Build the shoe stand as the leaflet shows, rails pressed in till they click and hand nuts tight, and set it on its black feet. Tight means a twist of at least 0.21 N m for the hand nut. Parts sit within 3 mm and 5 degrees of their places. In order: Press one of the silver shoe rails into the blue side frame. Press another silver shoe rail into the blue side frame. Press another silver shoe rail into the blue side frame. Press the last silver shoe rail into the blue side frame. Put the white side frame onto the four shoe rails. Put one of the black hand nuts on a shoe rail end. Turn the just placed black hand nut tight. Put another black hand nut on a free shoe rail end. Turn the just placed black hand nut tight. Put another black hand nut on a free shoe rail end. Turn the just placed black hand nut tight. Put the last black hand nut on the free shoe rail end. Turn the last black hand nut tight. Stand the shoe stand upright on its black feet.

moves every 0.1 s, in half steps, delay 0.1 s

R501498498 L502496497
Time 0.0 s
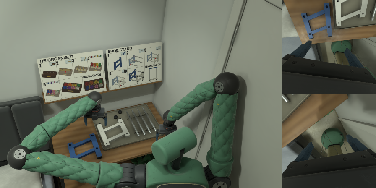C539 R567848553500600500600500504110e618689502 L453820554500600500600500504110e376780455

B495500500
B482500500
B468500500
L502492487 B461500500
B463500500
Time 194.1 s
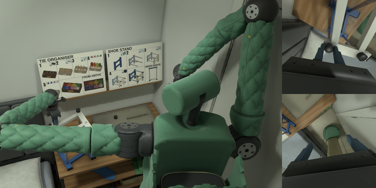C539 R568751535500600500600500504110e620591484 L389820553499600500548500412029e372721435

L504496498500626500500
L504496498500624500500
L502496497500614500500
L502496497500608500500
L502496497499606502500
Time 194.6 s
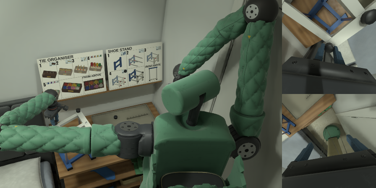C539 R568751535500600500600500504110e620591484 L389820553499600501448500415029e372721435

L504496498499608502500
L502496497499602502511
L502496497499564502500
L502496497499524502500
hold
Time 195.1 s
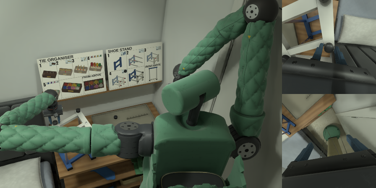C539 R568751535500600500600500504110e620591484 L389820553499600501403500477040e372721435

L503496500500492500500
L501496498500452500500
L501498498500412500500
L502498497500396500500
L502496497500392500500
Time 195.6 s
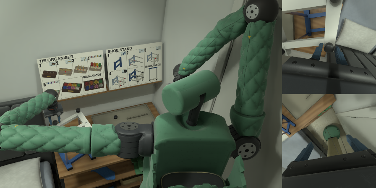C539 R568751535500600500600500504110e620591484 L389820553500600500422500438040e372721435

L502494497502392501500
L502496497502390501500
L504496498500392500500
L503496500500394500500
L501496498500392500500
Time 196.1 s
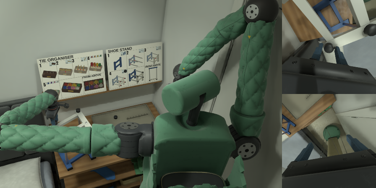C539 R568751535500600500600500504110e620591484 L389820553499600500513500401040e372721436

L502496497500394500500
L502496497500392500500
L502496497502394501500
Re490504513 L502496497502392501500e500512510
L504496498500390500500
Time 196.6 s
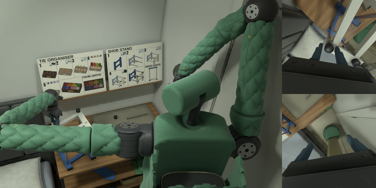C539 R568751535500600500600500504110e620591484 L389820553499600500590501457040e372721435

L503494500500378500500
L501496498500378500500
L501496498500386500500
L502496497500392500500
L502498497500390500500
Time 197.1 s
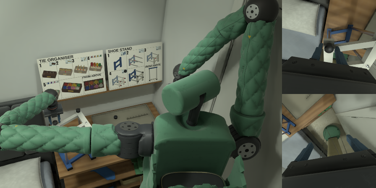C539 R568751535500600500600500504110e620591484 L389820553500600499582501557040e372721435

L504496498502392501500
L504496498502394501500
L502496497500392500500
L501496498500394500500
L503496500502390501500
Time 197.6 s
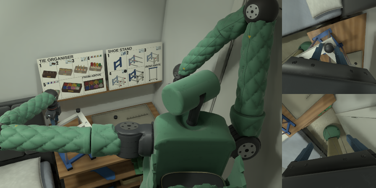C539 R568751535500600500600500504110e620591484 L389820553500600499494501600040e372721436

L504496498502392501500
L502496497500400500500
L502496497500436500500
hold
hold
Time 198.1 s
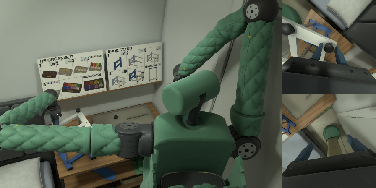C539 R568751535500600500600500504110e620591484 L389820553500600500424500565040e372721435

L501496498500500500460
hold
hold
hold
hold
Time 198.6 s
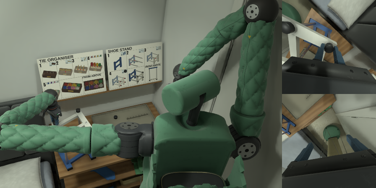C539 R568751535500600500600500504110e620591484 L389820553500600500424500565029e372721436

hold
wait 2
L504496498500546500500
L504496498500592500500
L504496498500608500500
L502496497500606500500
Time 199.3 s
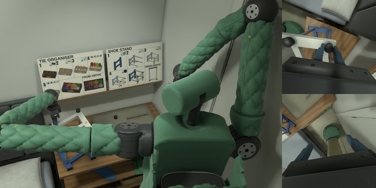C539 R568751535500600500600500504110e620591484 L389820553500600500469500595029e372721436

L502496497500608500500
L502496497500608500500
L504496498498608499500
L504496498498606499500
L502496497500610500500
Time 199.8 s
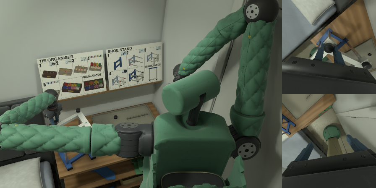C539 R568751535500600500600500504110e620591484 L389820553500600500565500576029e372720436

L502496497500608500500
L502496497499606502500
L502496497499608502500
L502496497498608499500
L502496497499606502500
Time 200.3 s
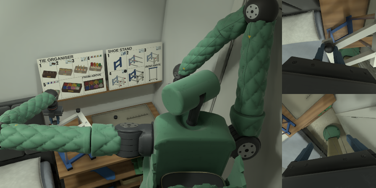C539 R568751535500600500600500504110e620591484 L389820553500600500599500484029e372720436

L502496497499608502500
L501496498500610500500
L501496498500610500500
L501496498499606502500
L501496498499610502500
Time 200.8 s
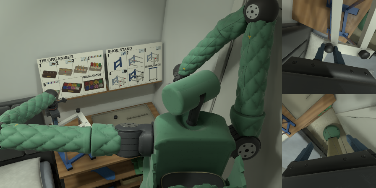C539 R568751535500600500600500504110e620591484 L389820553499600500536500407029e372720436

L503496500500606500500
L504496498500610500500
L502496497500610500500
Re487504510 L502496497498608499500e500514507
L502496497499606502500
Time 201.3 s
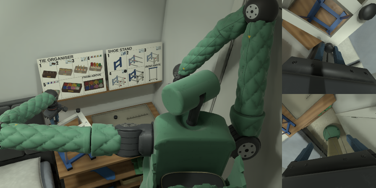C539 R568751535500600500600500504110e620591484 L389820553500600501445500417029e372720435

L504496498499622502500
L504496498499616502511
L502496497499566502500
hold
L504496498500502500500
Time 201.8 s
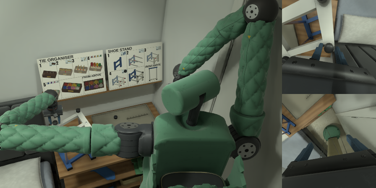C539 R568751535500600500600500504110e620591484 L389820553499600500403500477040e372720435

L503496500500492500500
L501496498500456500500
L502496497500416500500
L502496497500396500500
L501496498500394500500
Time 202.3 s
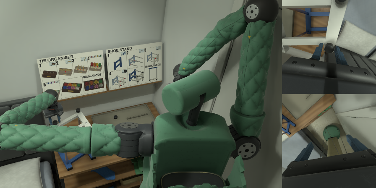C539 R568751535500600500600500504110e620591484 L389820553500600500428500431040e372720436

L501496498502394501500
L502496497502394501500
L502496497500392500500
L502496497500394500500
L504496498500396500500
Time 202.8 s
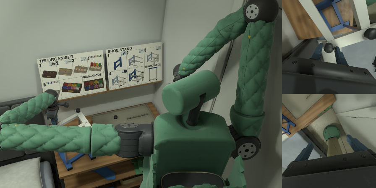C539 R568751535500600500600500504110e620591484 L389820553499600500520500402040e372720436

L503496500500396500500
L501496498500394500500
L502496497500394500500
L502496497500394500500
L502496497502394501500
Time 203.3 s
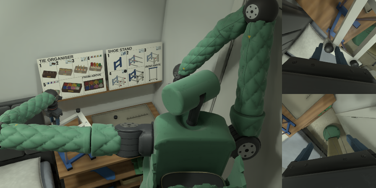C539 R568751535500600500600500504110e620591484 L389820553500600499594500465040e372720436

L502496497502394501500
L504496498500394500500
L503496500500394500500
L501496498500396500500
L502496497500394500500
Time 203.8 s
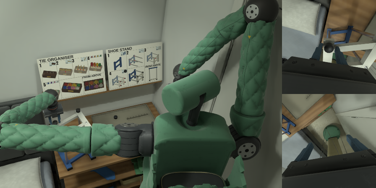C539 R568751535500600500600500504110e620591484 L389820553500600499580501560040e372720436

L502496497500394500500
Re489504512 L504496498502396501500e500514507
L504496498502392501500
L503494500502378501500
L501496498500380500500
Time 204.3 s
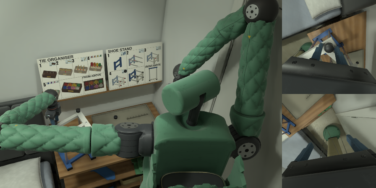C539 R568751535500600500600500504110e620591484 L389820553500600500493500600040e372721436

L502498497500392500500
L504498498502402501500
L504496498502440501500
L502496497500478500500
hold
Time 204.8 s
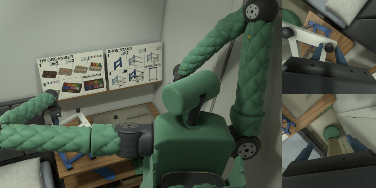C539 R568751535500600500600500504110e620591484 L389820553500600500431500572040e372720436

L501496498500500500460
hold
hold
hold
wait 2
L504496498500546500500
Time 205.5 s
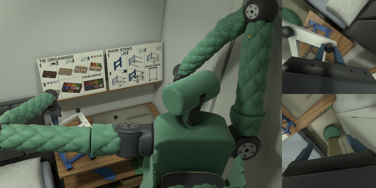C539 R568751535500600500600500504110e620591484 L389820553500600500431500572029e372721436

L504496498500590500500
L504496498500606500500
L502496497500606500500
L502496497500606500500
L502496497500608500500
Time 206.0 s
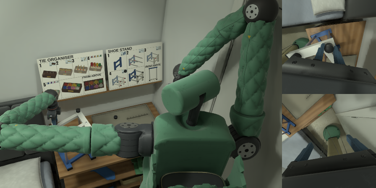C539 R568751535500600500600500504110e620591484 L389820553500600500518500598029e372720436

L504496498500606500500
L504496498498606499500
L502496497498606499500
L502496497500604500500
L502496497500606500500
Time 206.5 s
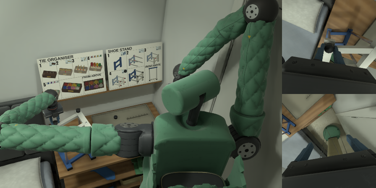C539 R568751535500600500600500504110e620591484 L389820553500600500593500538029e372720436

L502496497500608500500
L502496497500606500500
L502496497499604502500
L502496497499604502500
L502496497500606500500
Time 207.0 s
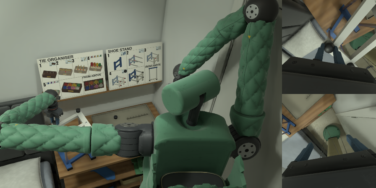C539 R568751535500600500600500504110e620591484 L389820553499600500582500442029e372720436

L503496500500608500500
L504496498499606502500
L502496497499606502500
Re488506513 L502496497498608499500e500514507
L501496498498606499500
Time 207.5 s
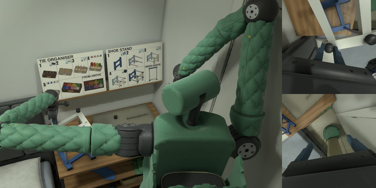C539 R568751535500600500600500504110e620591484 L389820553499600500500500400029e372720436

L501496498498620499500
L502496497500622500500
L502496497499610502500
L504496498499606502500
L504496498500598500511
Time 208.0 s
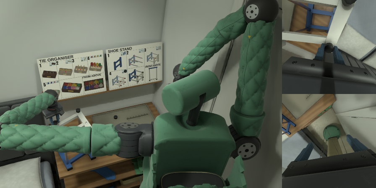C539 R568751535500600500600500504110e620591484 L389820553500600500413500451029e372720435

L504496498500562500500
L502496497499520502500
hold
L501496498500494500500
L501496498500456500500
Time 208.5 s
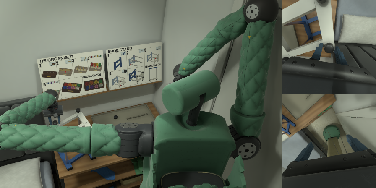C539 R568751535500600500600500504110e620591484 L389820553500600500403500476040e372720436

L501496498502416501500
L502496497502398501500
L502496497500394500500
L504496498500394500500
L503496500502396501500
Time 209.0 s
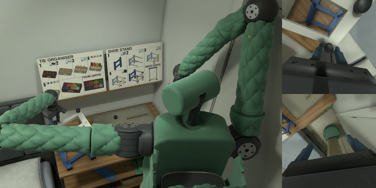C539 R568751535500600500600500504110e620591484 L389820553499600500459500409040e372720436

L502496497502394501500
L502496497500394500500
L502496497500396500500
L503496500500396500500
L501496498500394500500
